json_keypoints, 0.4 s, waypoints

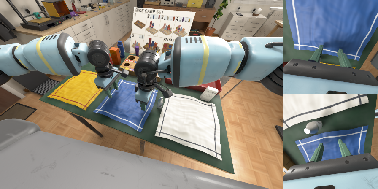R 440 48 36, -1 0 -100, -98 18 0, 48. L 475 229 34, -1 0 -100, -98 19 1, 49. Base. Head 12 52. Camera 197 16 417, 60 13 -79, 21 -98 0
{"right": {"points": [440.8, 48.9, 156.1, 473.6, 42.4, 36.0, 406.7, 54.5, 36.2]}, "left": {"points": [475.9, 229.5, 154.4, 441.3, 236.1, 34.6, 509.1, 222.7, 34.2]}, "base": [0.0, 0.0, 0.000], "head": [0.211, 0.909]}

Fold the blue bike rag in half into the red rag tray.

{"right": {"points": [440.7, 48.8, 134.8, 473.6, 42.4, 14.7, 406.6, 54.6, 15.0]}, "left": {"points": [475.8, 229.5, 133.3, 441.3, 236.1, 13.4, 509.1, 222.7, 13.1]}}
